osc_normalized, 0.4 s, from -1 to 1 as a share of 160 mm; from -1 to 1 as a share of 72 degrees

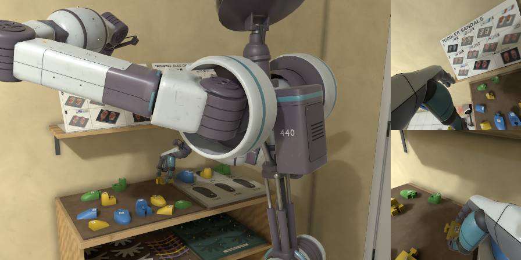R 717 -321 76, 7 34 -94, 98 -22 0, 25, tips 22 26 153, 23 88 155, 9 55 79. L 648 66 520, 0 0 -100, -100 0 0, 119, tips 22 14 152, 30 -130 154, 6 -130 154. Camera -485 877 688, 63 -75 -22, -77 -64 0

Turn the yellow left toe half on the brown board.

[-0.011, -0.017, -0.220, -0.002, 0.001, 0.017, 0.84, 0.000, 0.000, 0.000, 0.000, 0.000, 0.000, 0.000, 0.000, 0.000, 0.000, 0.001, 0.000, 0.000, 0.000, 0.000, -1.00, 0.000, 0.000, 0.000, 0.000, 0.000, 0.000, 0.000, 0.000, 0.000]
